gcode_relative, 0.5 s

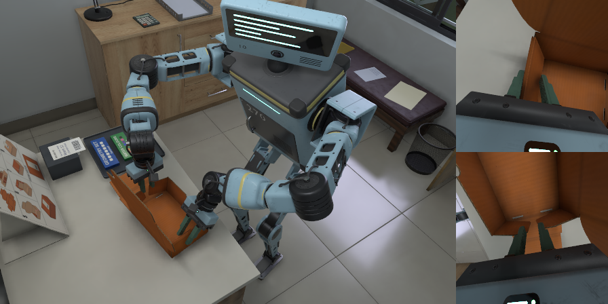R 550 -118 77, 0 0 -100, 100 0 0, 25. L 562 102 44, 60 -1 -80, 0 -100 1, 32. Base. Camera 955 611 1081, -52 -48 -71, -73 68 8

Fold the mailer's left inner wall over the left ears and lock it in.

T1 G91 G1 X0.0 Y0.0 Z0.0 A0.0 B0.0 C0.0 S27.4
T2 G91 G1 X-0.2 Y0.4 Z0.2 A-0.2 B0.0 C0.1 S19.8
